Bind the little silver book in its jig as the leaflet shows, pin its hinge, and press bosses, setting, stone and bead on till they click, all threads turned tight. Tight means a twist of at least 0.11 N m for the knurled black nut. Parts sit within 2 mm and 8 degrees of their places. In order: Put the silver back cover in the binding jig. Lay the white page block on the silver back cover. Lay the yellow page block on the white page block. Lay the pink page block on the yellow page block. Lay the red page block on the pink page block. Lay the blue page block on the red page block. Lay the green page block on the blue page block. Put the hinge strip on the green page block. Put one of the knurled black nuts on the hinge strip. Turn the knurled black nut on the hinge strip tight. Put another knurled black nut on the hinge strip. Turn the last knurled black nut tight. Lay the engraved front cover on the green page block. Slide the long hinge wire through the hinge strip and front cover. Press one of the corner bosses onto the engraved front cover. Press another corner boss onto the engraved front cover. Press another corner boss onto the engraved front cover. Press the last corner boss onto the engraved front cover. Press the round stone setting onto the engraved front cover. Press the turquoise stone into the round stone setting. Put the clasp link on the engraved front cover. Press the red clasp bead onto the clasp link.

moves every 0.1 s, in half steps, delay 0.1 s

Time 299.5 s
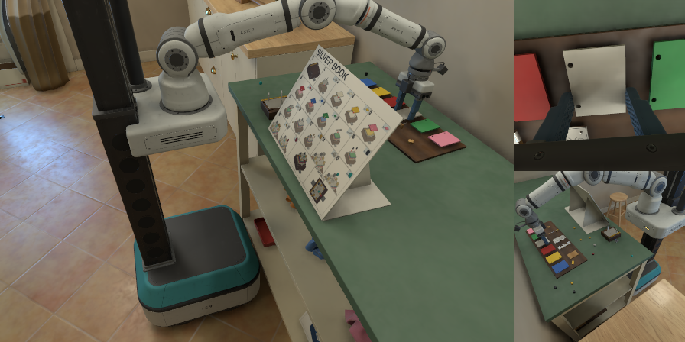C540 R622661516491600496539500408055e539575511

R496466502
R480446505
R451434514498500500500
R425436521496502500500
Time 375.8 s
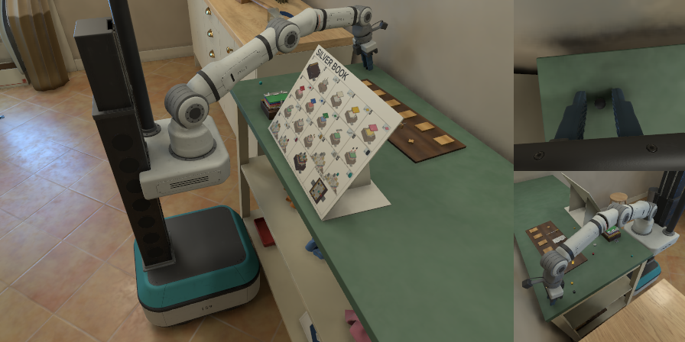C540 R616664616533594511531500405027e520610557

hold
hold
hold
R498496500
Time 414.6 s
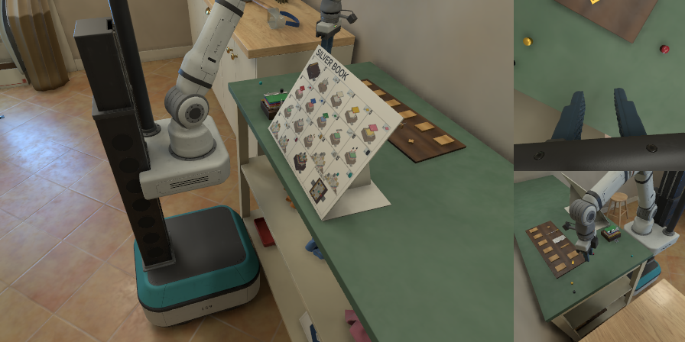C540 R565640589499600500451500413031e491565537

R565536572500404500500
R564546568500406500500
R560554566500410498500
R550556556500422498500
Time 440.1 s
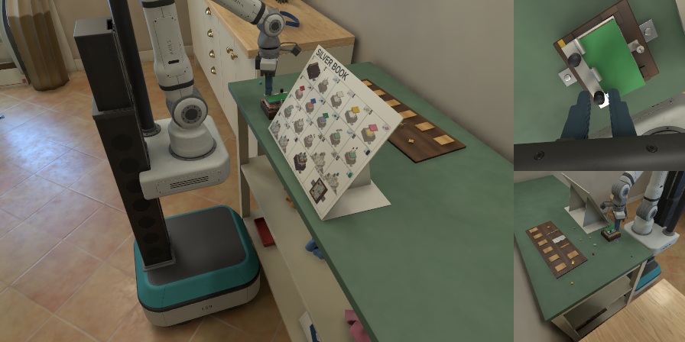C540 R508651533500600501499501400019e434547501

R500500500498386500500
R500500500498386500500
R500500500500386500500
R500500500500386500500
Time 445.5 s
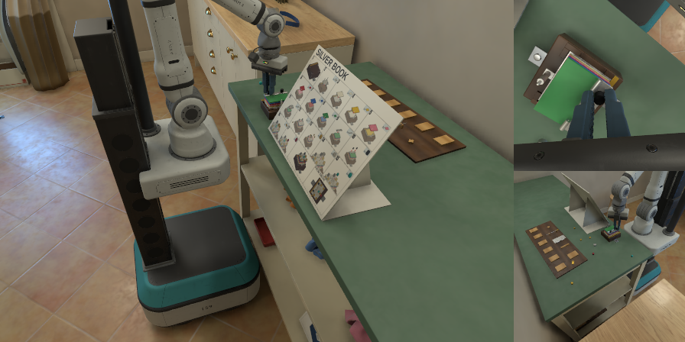C540 R508651533499600500420499560011e434547501

hold
hold
hold
R500500500500500500510
R500500500500500500508
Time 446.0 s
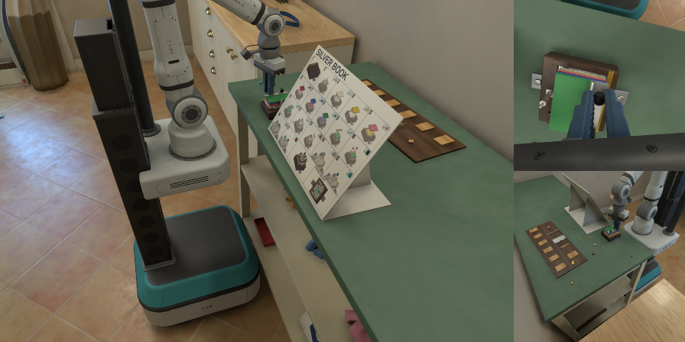C540 R508651533499600500442499581011e434547501

hold
hold
hold
hold
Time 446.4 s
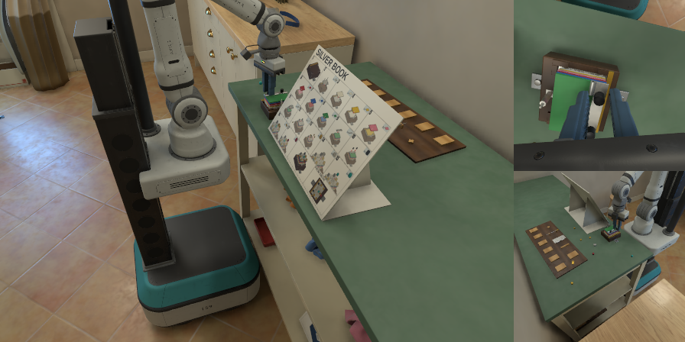C540 R508651533499600500442499581021e434547501

hold
hold
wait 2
R500498500500452500500
R500496500500404500500
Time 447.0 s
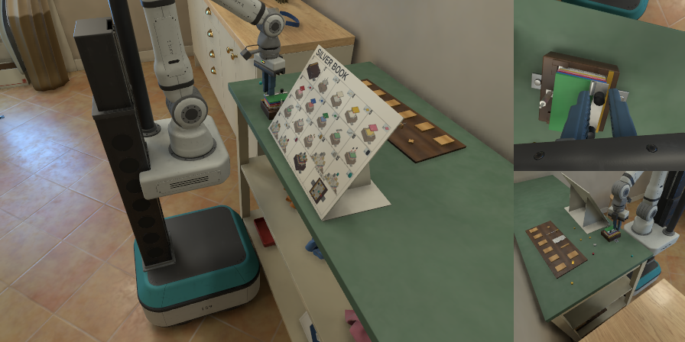C540 R508651533499600500439499579019e434547501

R500496500500382500500
R500498500498380500500
R500498500498380500500
R500498500498382502500
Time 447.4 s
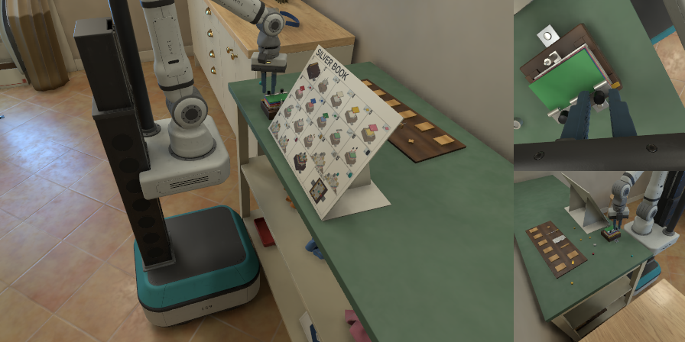C540 R508650533500600500400500507019e434547501

R500498498500382502500
R500498500500380502500
R500498500500380500500
R500498500500380500500
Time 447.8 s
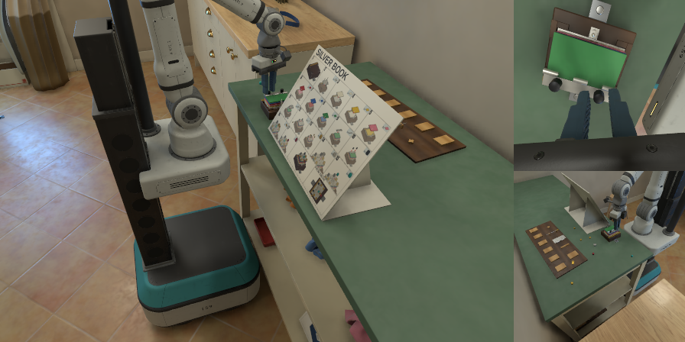C540 R508650533500600500431500428019e434547501

R500500500498382500500
R500500500498382500500
R500500500500380502500
R500500500500380502500
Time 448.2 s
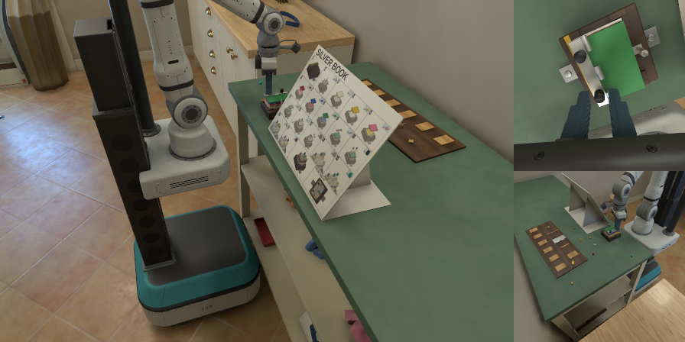C540 R508650533501600500510500401019e433547500

R500500500500380500500
R500500500498380500500
R500500500498382500500
R500500500500390502481
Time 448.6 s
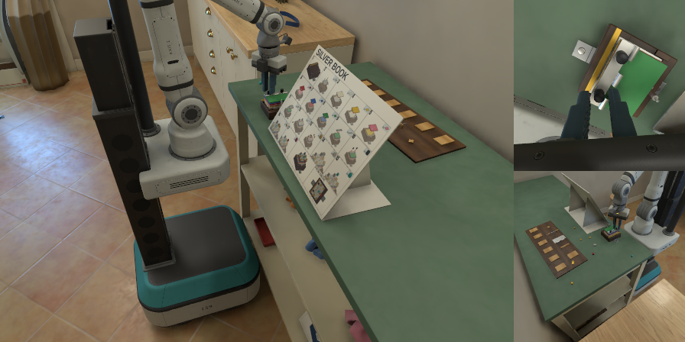C540 R508650533500600500583500444019e433547500

R498500500500430502500
R500500500500472500500
hold
R500500500
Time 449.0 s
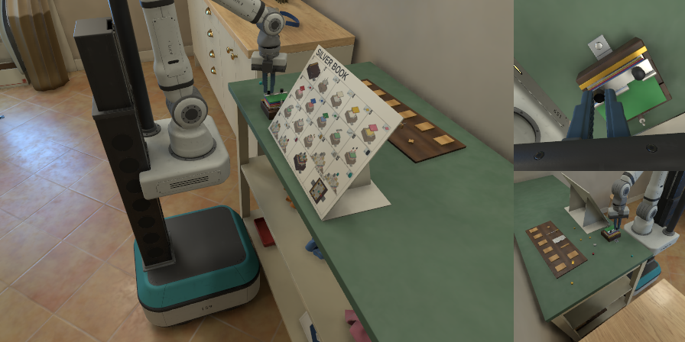C540 R508650533500600500599500483011e434547501

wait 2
R500510500
R500518500
R500518500
hold
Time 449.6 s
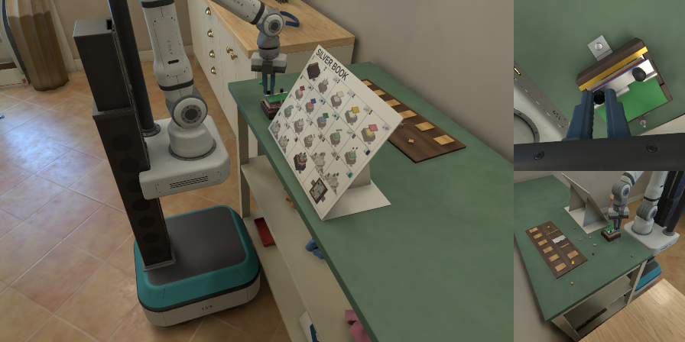C540 R508651533500600501599500483012e434547501

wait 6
R500510500
hold
R500510500
R500510500
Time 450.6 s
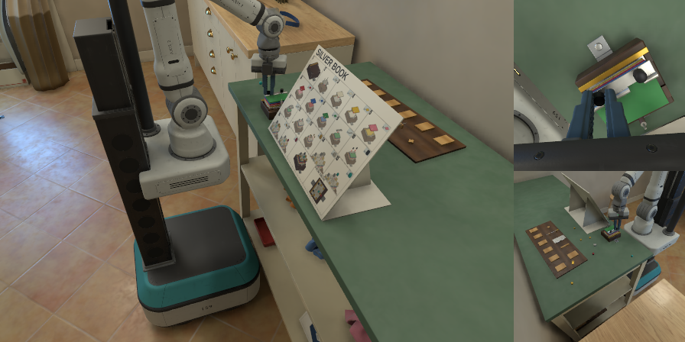C540 R508651533500600501599500483012e435547501

hold
R500510500
R500510500
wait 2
R500504500
R500500500500500500510
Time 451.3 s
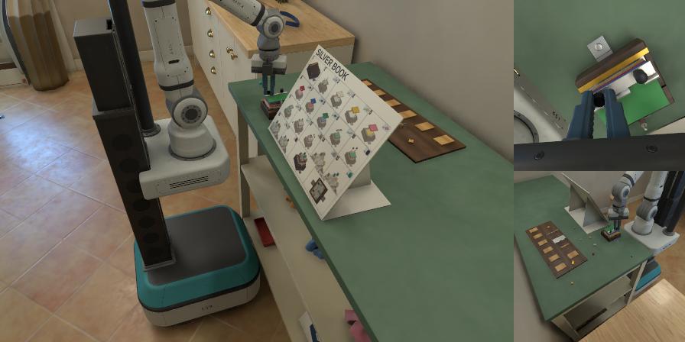C540 R508652533500600501599500483011e435547501

R500500500500500500508
hold
hold
R502498500
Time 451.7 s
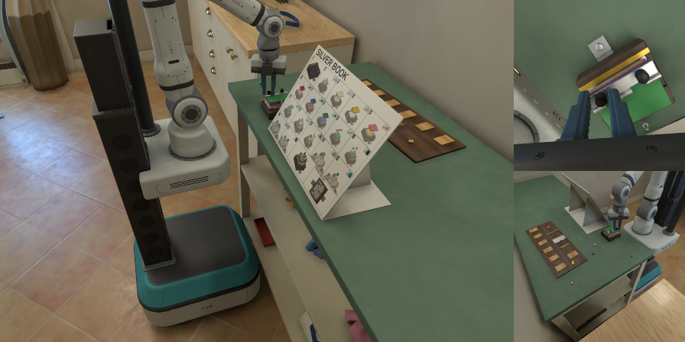C540 R508652533500600501599500483019e435547501

R500486500
R500476500500500500490
R500480500
hold
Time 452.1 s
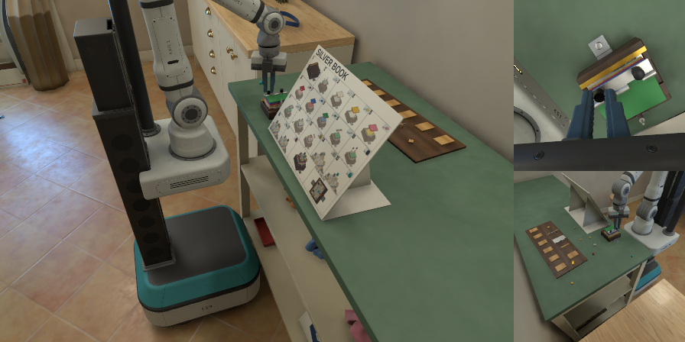C540 R508649533500600501599500483008e433547500

hold
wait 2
R500504500
R500508500
R500512500
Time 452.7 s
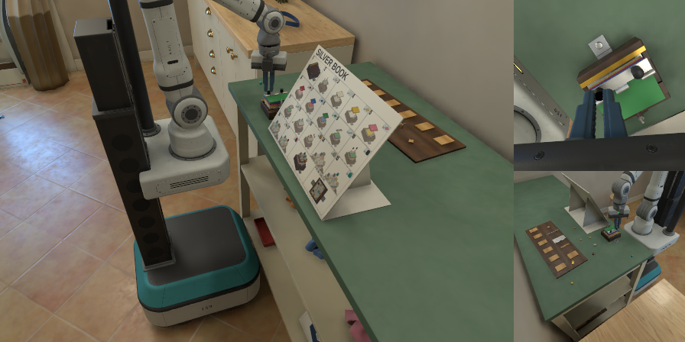C540 R508649533500600501599500483008e433547500

R500518500
R500528500
R500536500
hold
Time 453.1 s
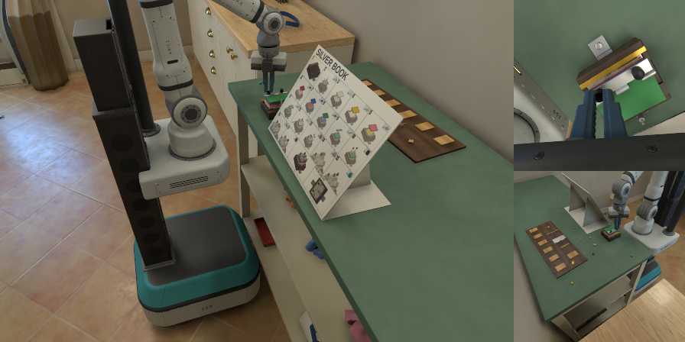C540 R508649533501600501599500483008e433547500

R500536500
hold
hold
R500536500498514502500
R500536500500528502500
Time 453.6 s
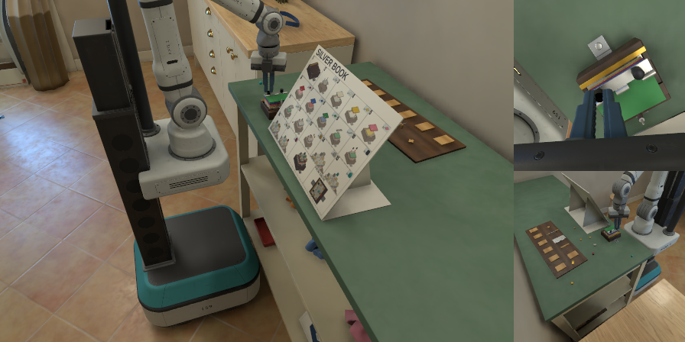C540 R508649533501600501598499482008e433547500

R500536500500532502500
R500536498500528504500
R500536498500522504500
R500536498498514502500
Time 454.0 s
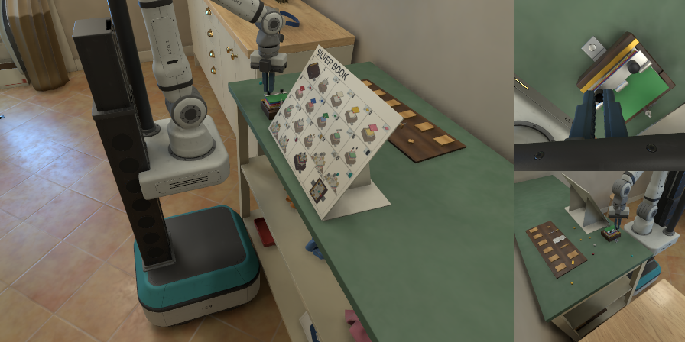C540 R508649533501600501593500462008e433547500

R500536498498508502500
hold
hold
R500524498
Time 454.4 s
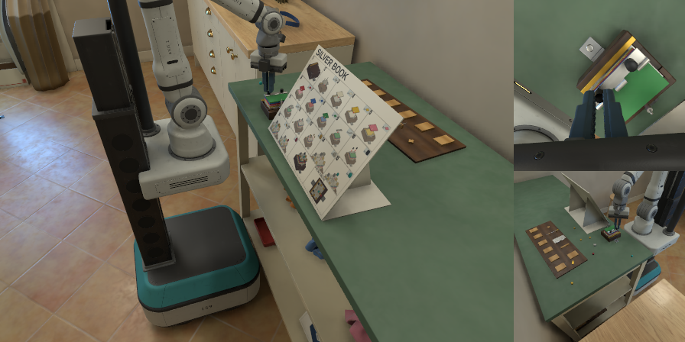C540 R508649533501600501591499458008e433547500

R500512498
R500502498
R500492498500498504492
R504492500504484510500
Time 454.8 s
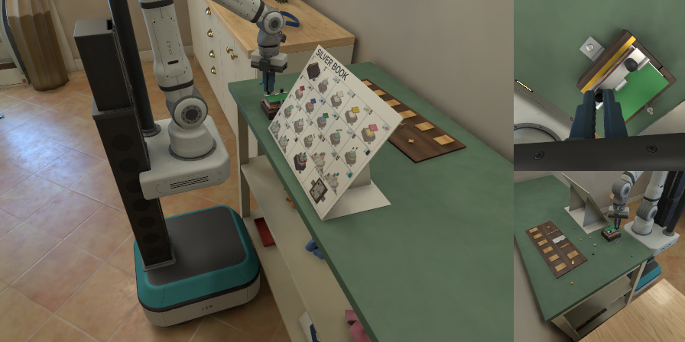C540 R508649533500600500591500458008e433547500

R508496504507472516500
R510502504507466522500
R508502504505464524500
R508502502503462524500
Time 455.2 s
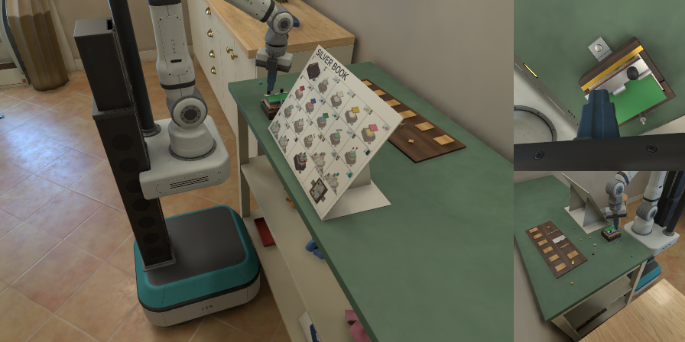C540 R509648534487599503596514477000e439547503

R510502502503466522500
R506502502501480514500
hold
R498500500500498500500
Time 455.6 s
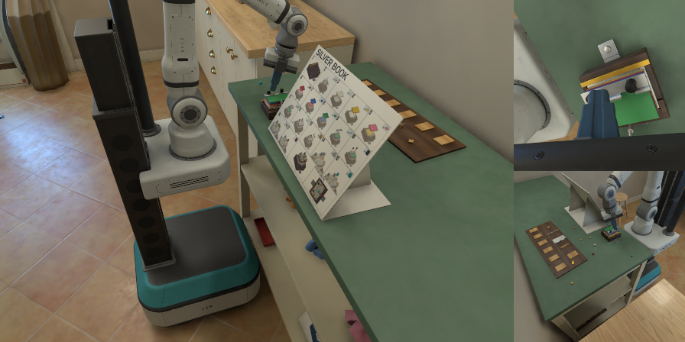C540 R511648534474596501596526497000e450547507

hold
hold
R498506500
R496512500
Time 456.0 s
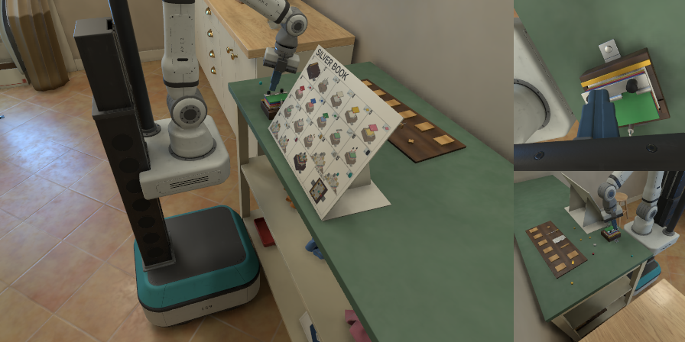C540 R511648534474597501596526497000e450547507

R496518500
R494522500
R492528500
R492532500
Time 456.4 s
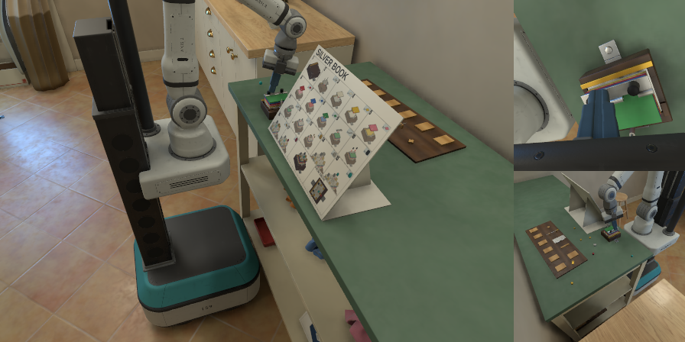C540 R510650534474597501597526497000e451547507

R490534496
R490534492
R490534488
R491532484
R491534480
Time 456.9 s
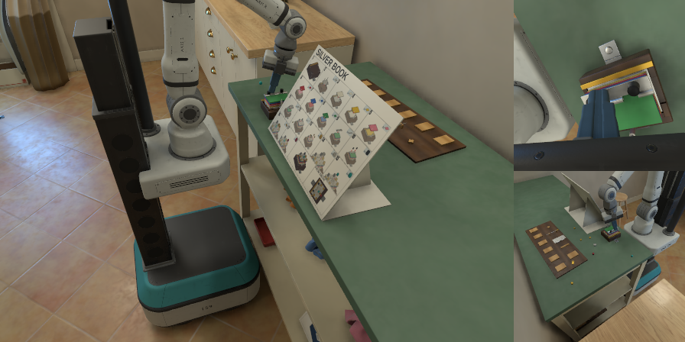C540 R510650534474597502597526497000e450547507

R491534476
hold
R502500496500500500510
R502500496500500500505
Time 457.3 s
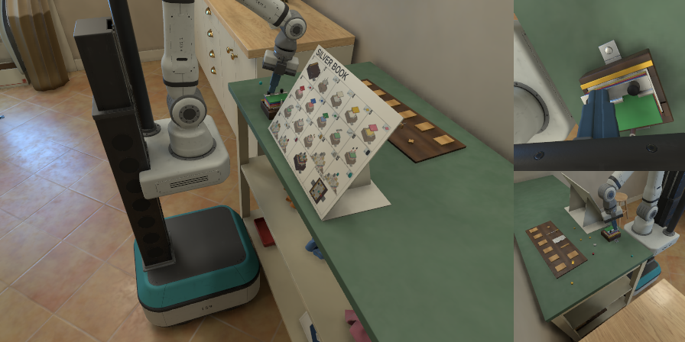C540 R510650534474596504596526497000e450547507

hold
hold
hold
hold
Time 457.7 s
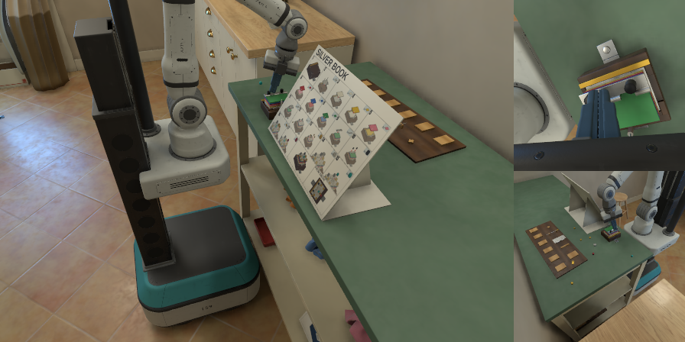C540 R511649534474596504596526497000e450547507

R498502500
R498500500
R500498502
R502494502500502500500
R508486502498506500500
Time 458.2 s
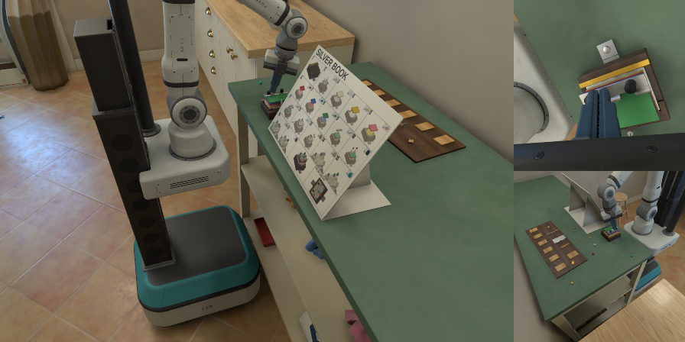C540 R511649534474596504596526497000e450547507

R524486505498520500500
R542494512498534500500
R550502514496540502500
R546504514496538502500
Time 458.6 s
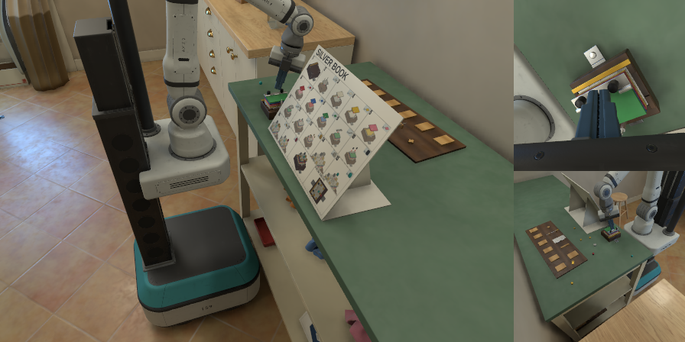C540 R517647536475597507594526480000e453547508

R530506509498526500500
R512506502500512498500
R502504500500504498500
hold
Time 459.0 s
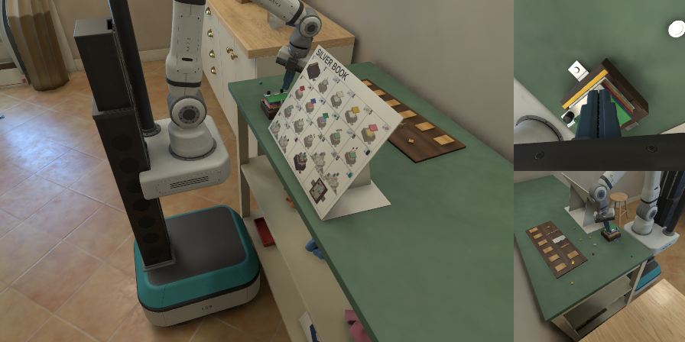C540 R522648537476597509590526465000e459548509

hold
hold
R496508502
R496516504
R494522504
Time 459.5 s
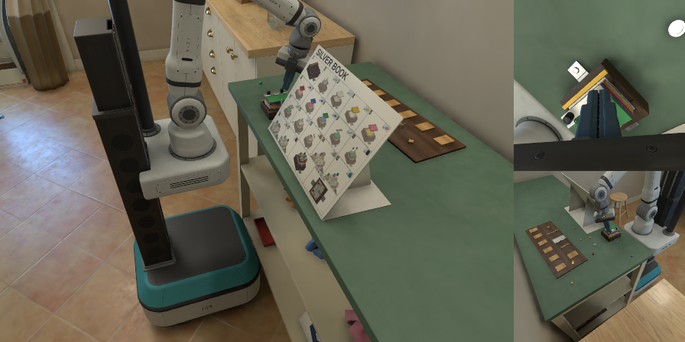C540 R522649537476597509590526464000e459548509

R492528504
R490530500
R490530496
R488530492
